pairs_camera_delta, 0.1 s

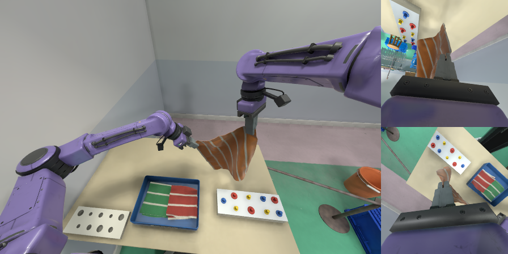R 218 12 460, 20 84 51, -73 47 -49, 2. L 20 81 584, 63 46 62, -21 -68 71, 2. Base. Head 3 44. Camera 1536, 0 -72 -70

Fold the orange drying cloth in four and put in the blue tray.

R: position x=+6 y=+11 z=+8 rotation rx=+2.5 ry=-8.6 rz=-4.1 grip=-2 | L: position x=-13 y=-14 z=-19 rotation rx=-0.9 ry=-2.9 rz=+8.8 grip=-2 | base forward=+0 left=+0 turn_left=+0.0
